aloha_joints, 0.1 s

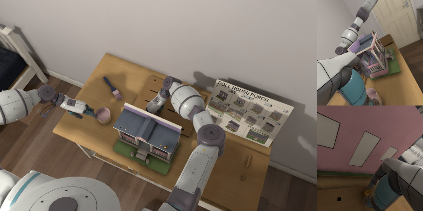R joints 85 15 -103 57 129 -77 -108, 669 25 50, -7 4 -100, -76 65 8, 10, tips 22 36 153, 23 80 155, 8 54 92. L joints 98 83 -114 110 139 -42 -85, 490 348 174, 6 -25 -97, -22 94 -26, 46, tips 21 -12 153, 21 -103 154, 9 -54 93. Torso joints 554. Base. Camera 79 -208 1441, 42 15 -89, 32 -95 0
[1.704, 1.452, -1.983, 1.926, 2.431, -0.732, -1.488, 0.39, 0.021, -0.012, 0.153, 0.021, -0.103, 0.154, 0.009, -0.054, 0.093, 1.479, 0.266, -1.795, 0.997, 2.244, -1.345, -1.889, 0.09, 0.022, 0.036, 0.153, 0.023, 0.080, 0.155, 0.008, 0.054, 0.092, 0.554, 0.000, 0.000, 0.000]

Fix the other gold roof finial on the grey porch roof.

[1.703, 1.451, -1.984, 1.926, 2.432, -0.731, -1.489, 0.39, 0.021, -0.012, 0.153, 0.021, -0.104, 0.154, 0.009, -0.054, 0.092, 1.471, 0.262, -1.794, 0.987, 2.238, -1.342, -1.895, 0.06, 0.022, 0.039, 0.152, 0.023, 0.076, 0.154, 0.008, 0.055, 0.090, 0.554, 0.000, 0.000, 0.000]
